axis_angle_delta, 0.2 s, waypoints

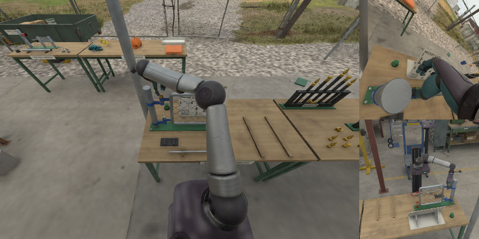R 667 280 1128, -2 -4 -100, 91 -40 0, 46, tips 14 15 125, 24 75 125, 6 76 125, -10 40 66, -21 39 59. Base. Head 0 50. Camera 20 155 1612, 64 0 -77, 0 -100 0

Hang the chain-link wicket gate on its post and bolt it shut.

position: 1.1 -0.8 0.0; rotation: 0.18 -0.11 0.98 8.2; gripper: 3.1; thumb: 0.2 0.4 0.0; index: 0.0 0.0 0.0; middle: 0.0 0.0 0.0; ring: 0.0 0.0 0.0; little: 0.1 0.0 -0.1
base: 0.0 0.0 0.0
head: 0.1 0.1
